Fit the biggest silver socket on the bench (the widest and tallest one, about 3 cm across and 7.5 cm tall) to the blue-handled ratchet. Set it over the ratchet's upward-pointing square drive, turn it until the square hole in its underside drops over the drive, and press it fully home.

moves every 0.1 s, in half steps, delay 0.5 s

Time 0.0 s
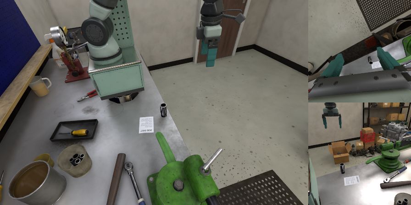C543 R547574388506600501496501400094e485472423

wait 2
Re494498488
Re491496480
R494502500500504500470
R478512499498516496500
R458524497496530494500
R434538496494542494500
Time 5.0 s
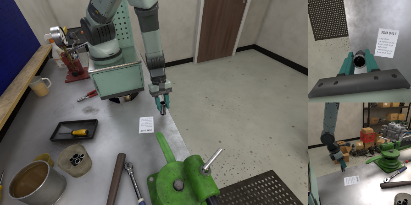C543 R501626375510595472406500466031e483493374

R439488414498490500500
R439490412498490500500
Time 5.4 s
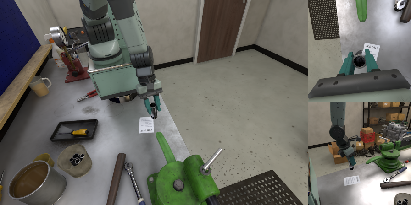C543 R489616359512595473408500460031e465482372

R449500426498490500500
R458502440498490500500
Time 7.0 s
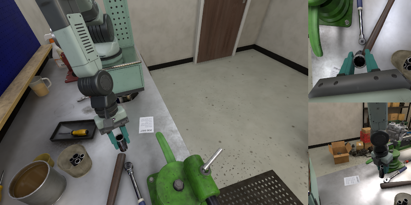C543 R463616320515595474414499449031e439484362

R503520480500532500500
R500518490500528500500
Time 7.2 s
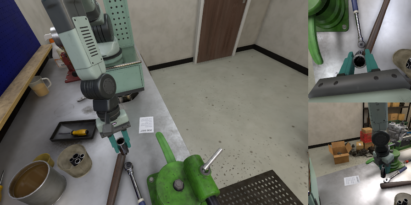C543 R464617317512595473409500458031e443485361

R500514496500522500500
R500506498498512500500
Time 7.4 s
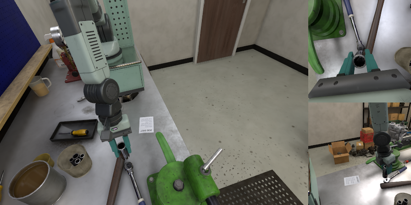C543 R465619313509596472405500470031e448487360

R500502500
hold
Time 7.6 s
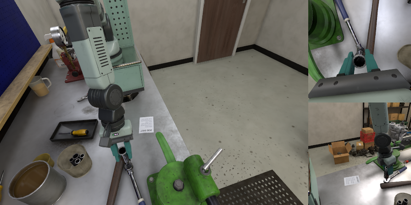C543 R465622311505596471402500482031e454490359

hold
hold
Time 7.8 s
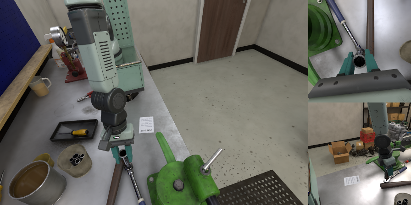C543 R465624310502596471400500491031e458492359

R500500500
R498502500502502500500
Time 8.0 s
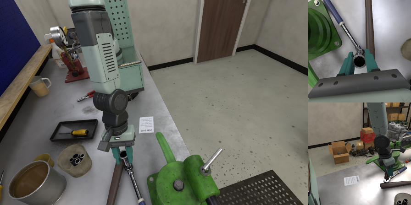C543 R465624310502595470400500495031e460493359

R498506500
R500510500
R500510500
R500510500
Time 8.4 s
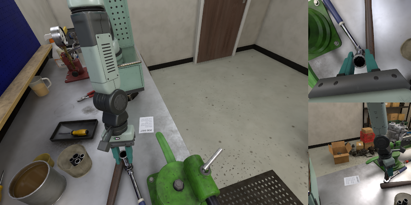C543 R465624310502595470400500495031e459493359

R500510500
R500510502
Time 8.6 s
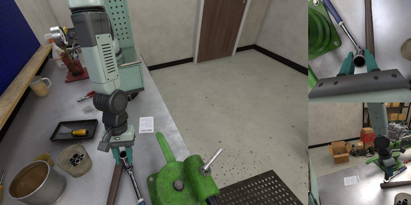C543 R465625310501596470400500495031e460494359

R500510502
R500516502
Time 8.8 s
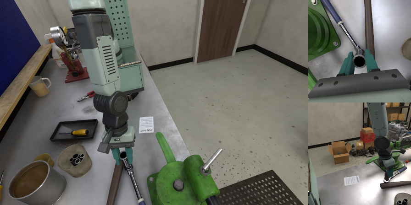C543 R465626310501596471400500496031e460495358

R500520502500500500500
R500498500
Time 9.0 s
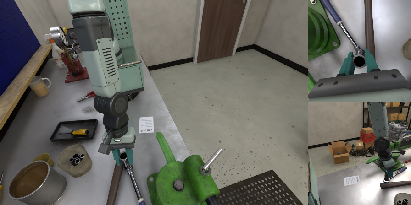C543 R465627309501596471400500496031e459495357

hold
hold
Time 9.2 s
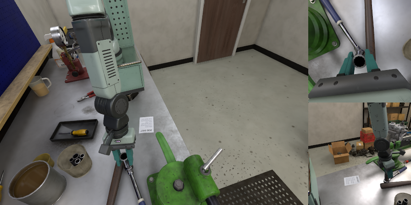C543 R465628309501596471400500495031e459496357

hold
hold
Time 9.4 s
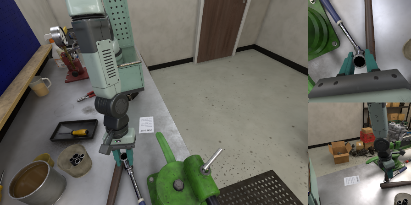C543 R465628309501596470400500496031e459496356

hold
R500496502
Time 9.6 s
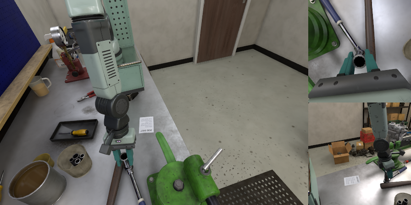C543 R465628310501595470400500495031e459496356

R500494502
hold
